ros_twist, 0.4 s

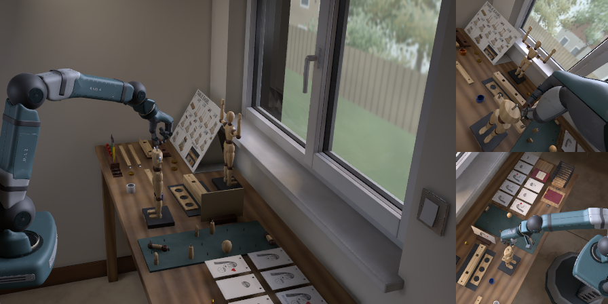R 501 335 323, -3 13 -99, 91 42 3, 5, tips 15 32 125, 16 60 125, 6 44 68. Base. Camera 342 -1376 1004, 21 90 -39, 98 -21 4

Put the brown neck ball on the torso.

twist: {linear: {x: -0.024, y: 0.030, z: 0.016}, angular: {x: 0.00, y: 0.02, z: 0.06}}
gripper: {position: 0.000}
thumb: {thumb_x: 0.000, thumb_y: 0.000, thumb_z: 0.000}
index: {index_x: 0.000, index_y: 0.000, index_z: 0.000}
middle: {middle_x: 0.000, middle_y: 0.000, middle_z: 0.000}
cmd_vel: {linear: {x: 0.000, y: 0.000}, angular: {z: 0.000}}
